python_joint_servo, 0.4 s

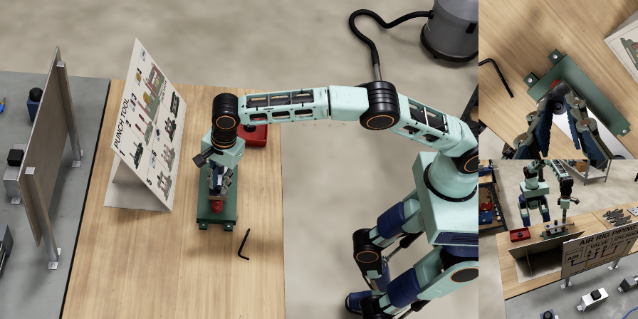R joints -13 52 -16 52 13 77 119, 679 61 1042, 0 0 -100, 87 -49 0, 20. Torso joints 397. Base. Camera 739 1086 2410, -6 -63 -77, -100 0 8
arm.servo_j([-0.219, 0.915, -0.287, 0.901, 0.234, 1.351, 2.069])
arm.gripper.move(0.020)
torso.move(0.397)
base.move(0.000, 0.000, 0.000)

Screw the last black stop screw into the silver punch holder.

arm.servo_j([-0.157, 0.904, -0.146, 0.896, 0.119, 1.349, 1.351])
arm.gripper.move(0.034)
